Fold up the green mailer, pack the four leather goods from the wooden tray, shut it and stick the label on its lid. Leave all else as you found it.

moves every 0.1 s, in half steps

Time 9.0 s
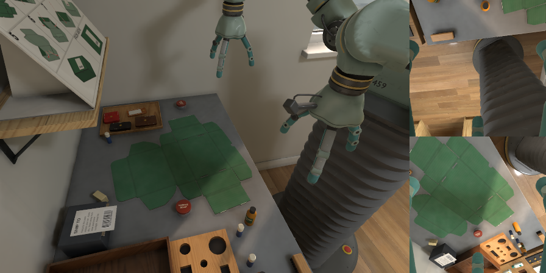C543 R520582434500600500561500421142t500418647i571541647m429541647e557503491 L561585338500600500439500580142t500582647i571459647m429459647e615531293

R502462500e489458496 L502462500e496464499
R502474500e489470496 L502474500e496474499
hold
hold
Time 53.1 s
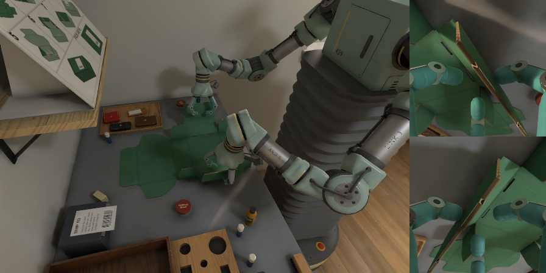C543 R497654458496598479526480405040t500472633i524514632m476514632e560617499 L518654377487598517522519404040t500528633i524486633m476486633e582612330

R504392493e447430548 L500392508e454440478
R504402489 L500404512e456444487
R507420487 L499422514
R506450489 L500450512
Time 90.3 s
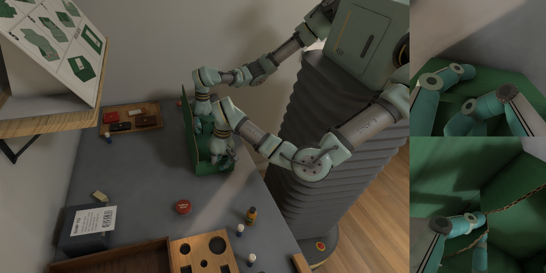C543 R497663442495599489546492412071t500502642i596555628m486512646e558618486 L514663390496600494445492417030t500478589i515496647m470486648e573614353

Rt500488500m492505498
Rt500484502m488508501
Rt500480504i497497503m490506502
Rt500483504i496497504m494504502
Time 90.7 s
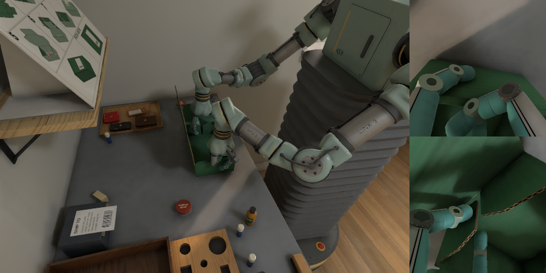C543 R497664443494599489546493412095t500481644i600556625m473520645e558618486 L514663389496600494445493417029t500479591i514495647m470486648e573615352

Rt500491503i495497505 Lt500491506i503503501m500500501
Ri494498504m500500501 Lt500488502i505506500
Ri494499504 Lt500488502i505506500
Ri494501503 Lt500490504i501501500
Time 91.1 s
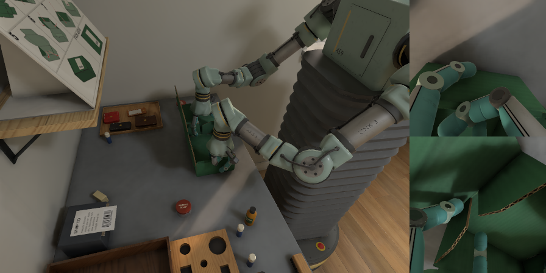C543 R497663443494599489547493412099t500471647i595553630m471521646e559618487 L514663388496600494445493417037t500470592i517499647m470486649e573614352

Ri497504500 Lt500496513i498498500
Ri501506497 Lt500506524
Ri504506496 Lt500512525
R502492498i505503496 Lt500512517i499499500
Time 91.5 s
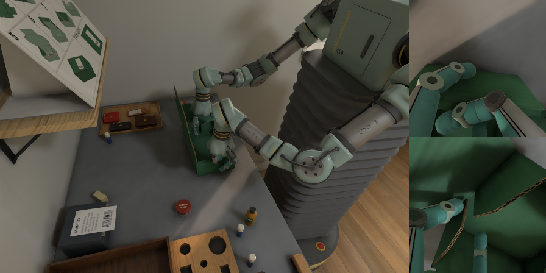C543 R497664443494599489547493412100t500471648i594558629m472521647e559618487 L514662389496600495445494417040t500465602i516498647m470486649e573614352

R502452502500500500500i506500495 Lt500510511
R503408507498496500500t500499500i502497500m500499500e476478507
R504374519496488499500t500498500i499496502m499499500e459454540
R510368533496480497500t500496499i499499501m499498500e446426583
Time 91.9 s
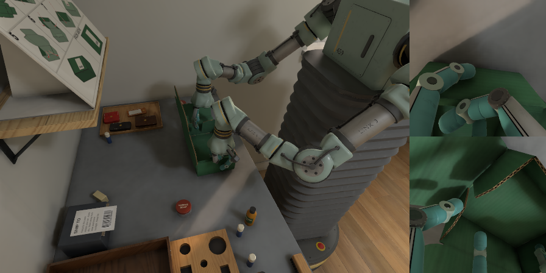C543 R498651444494599488549492413102t500471647i598556627m471521647e556615489 L515662390496600495445494417038t500468599i516497647m470486649e573614352

R511384557496470497500t500495499m498498500e449414608
R508410581498462498500i501501499e465420607
R498442606502452500500t500497500i501501499m499499500e487436601
R489466620504446503500 Lt500507513
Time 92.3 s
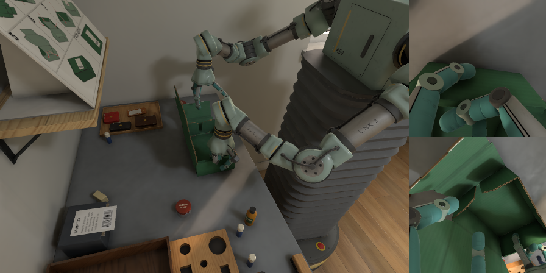C543 R499636454497599486563491423105t500466647i597556627m470519647e549602507 L515663390496600495445493417038t500468600i516497647m470486649e573615352

R487482614505448505500
R488492596505456505500t500499500
R492496560503472505500
Rm500499500
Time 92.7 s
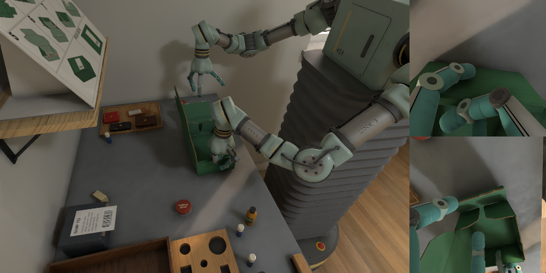C543 R497633473497599488583495444106t500465647i598556627m469519647e552599518 L515662390495600495444493417037t500469600i516497647m470486649e573615352

hold
hold
hold
hold
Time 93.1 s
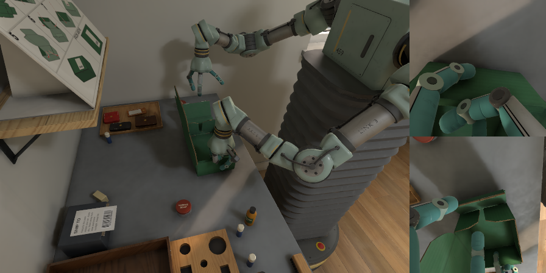C543 R496633474497599488585496447106t500464647i598556627m469518647e552599518 L515662390495600495444493417037t500469599i516497647m470486649e573615352

hold
R498498498
hold
R499498496
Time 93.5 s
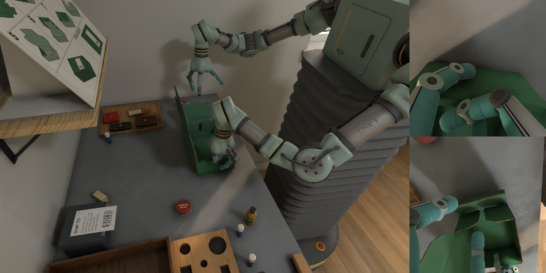C543 R496633475497599488585496447106t500464647i598556627m469518647e552599518 L515662390496600495444493417037t500469600i516497647m470486649e573615352

hold
hold
hold
hold
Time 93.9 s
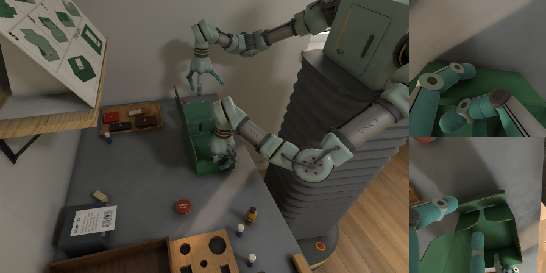C543 R496633474497599488585496447106t500464647i598556627m469518647e552599518 L515662390495600495444493417037t500469599i516497647m470486649e573615352

Rt500513502i491495509m492505500
Rt500518499i483491514
Rt500529488i483490514
Rt500530482i482490512
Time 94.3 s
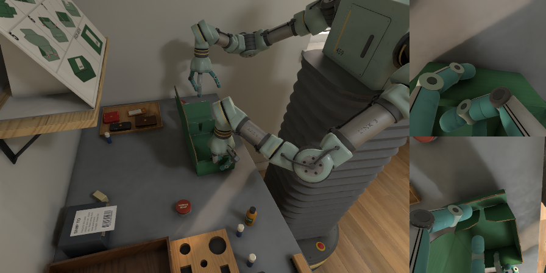C543 R496633474497599488585496447088t500484644i584549639m463522647e552599518 L515662390496600495445493417037t500469600i516497647m470486649e573615352

Rt500528479i482489510
Rt500521482i481489509
Rt500517485i481489507
Rt500514487i480489505
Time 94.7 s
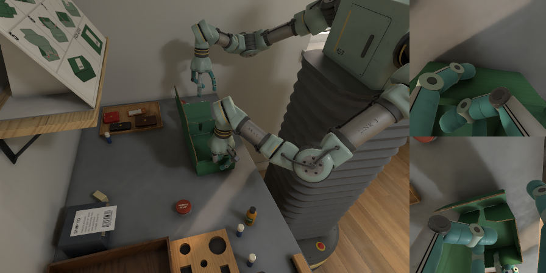C543 R496633474497599488585496447071t500518618i560535651m462522647e552599518 L515662390495600495444493417037t500469600i516497647m470486649e573615352

Rt500513488i480488504
Rt500508486i480488502
Ri480488500
Rt500501495i480489499
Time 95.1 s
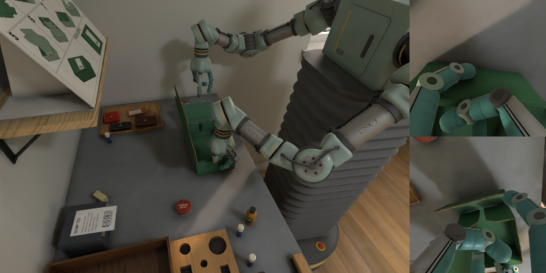C543 R496633474497599488585496447059t500528604i535520653m462522647e552599518 L515662390495600495444493417037t500469599i516497647m470486649e573615352

Rt500499496i480489497
R498500502t500499496i481489495
R481514521500496500500i483490494
R467532542500492500500t500500498
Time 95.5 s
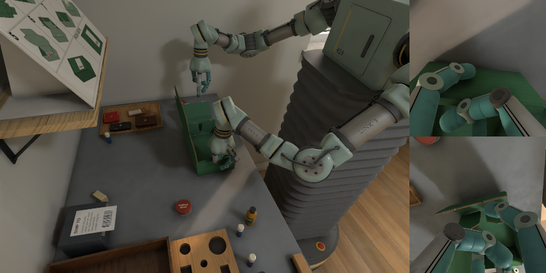C543 R494634476497599488585496448042t500527599i513508648m462523647e552599518 L515662390496600495445493417037t500469600i516497647m470486649e573615352

R455544560500490500500e502524472
R454552562500490500500i498499499e501524467
R468564546496494499500t500500501e505528466
R483578523492496498500e511532468
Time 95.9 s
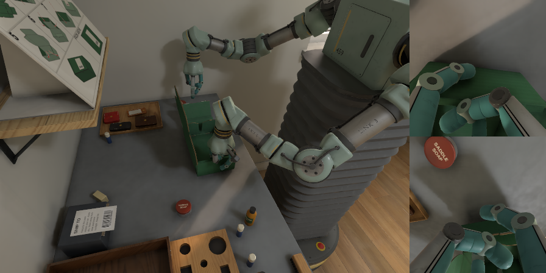C543 R488642485499599487588495452040t500527599i510506647m462523647e553603513 L515662390495600495444493417037t500469599i516497647m470486649e573615352

R496590507490498498500t500500502e515536468
R500592500488500498500t500501502
R500584498488500498500t500501502
R502570492490500498500t500501502
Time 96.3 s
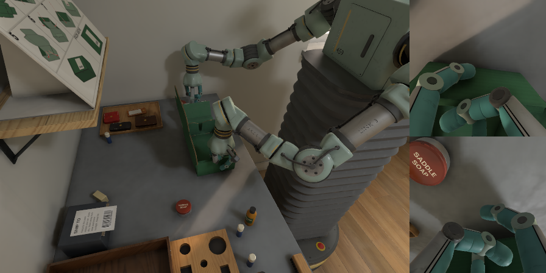C543 R487660486501598479588489453040t500528602i510506647m462523647e556609509 L515662390496600495445493417037t500469600i516497647m470486649e573614352

R510552461t500500501
R521536431
R522508425492500498500
R517484440484498497500
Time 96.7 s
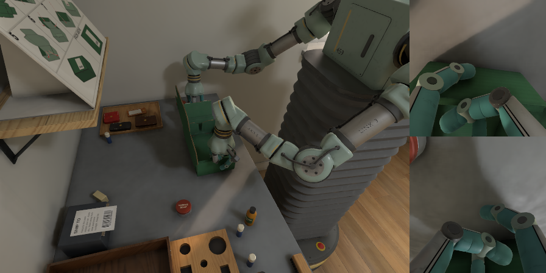C543 R490665476502597475588486454040t500528602i510506647m462523647e558613504 L515662390495600495445493417037t500469599i516497647m470486649e573614352

R512466453477498493500
R511464455473498492500
R515462450473500492500m499500500
R516464442475500493500m498500499
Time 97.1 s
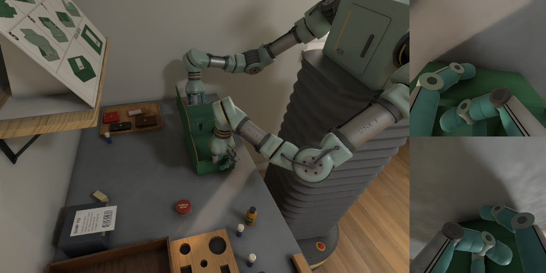C543 R492659468506592461587476457040t500528602i510506647m462522647e557612504 L515663390496600495445493417037t500469601i516497647m470486649e573615352

R517466436481500494500
R518470434487498495500m498501499e499508477
R519478439m497502500e501510476
R518486442m497504501e503512474
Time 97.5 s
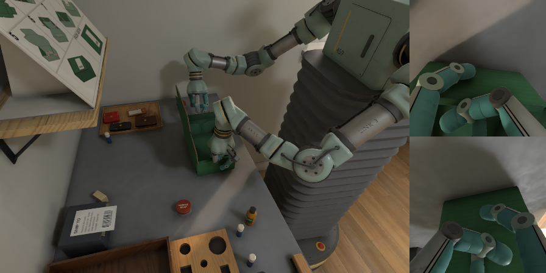C543 R495654457509588454587471460040t500528602i510506647m461522646e557614501 L515662390496600495444493417037t500469600i516497647m470486649e573615352

R517496446514500503500m496505502
R516504450529502508500m496506502
R515512456539502510500m496506502
R511518468541502511500m496504502
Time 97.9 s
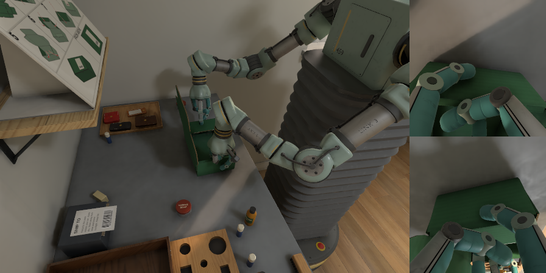C543 R498655450504594468588481456043t500528602i510506647m458526647e558615497 L515662390495600495445493417037t500469600i516497647m470486649e573615352

R506522481537502510500m500500501
R504522489535502509500m504496500
R506520491538500512500m508491498
R509520494542498513500m508490497
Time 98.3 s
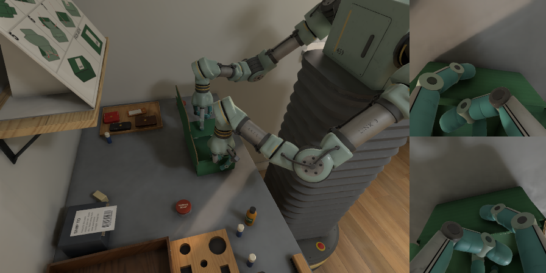C543 R498659448498599489588496452040t500528602i510506646m461522647e557616492 L515662390496600495445493417037t500469600i516497647m470486649e573614352

R509520498535498509500m508491497
R506520501521498506500m506495497
R504518503510500502500m503501500
R504520503t500500502i500502501m500507502
